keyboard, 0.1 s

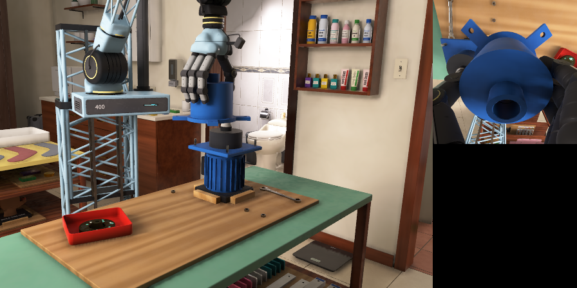R -9 90 1120, 1 100 0, -68 0 -74, 113, tips 0 -67 176, 30 61 178, 0 69 178, -30 62 178. Base. Camera 1240, 0 21 98, 100 -2 0

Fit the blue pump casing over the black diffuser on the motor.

> d7 r3 w20 x15
